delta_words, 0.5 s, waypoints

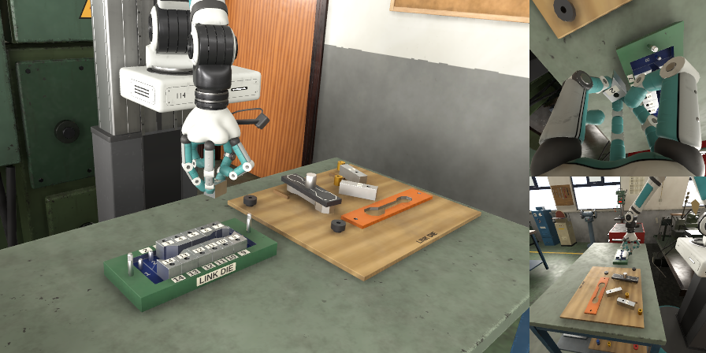R -83 350 841, 0 100 0, -56 0 -83, 18, tips 0 -26 147, 26 -8 108, 7 10 148, -7 9 147, -25 -9 108. Base. Camera 457, 2 36 93, 100 -6 0

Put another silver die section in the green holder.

R left 40 near 50 cw 59 close 15t500510495i500500500m495491494r504492496l500500500 B500500500
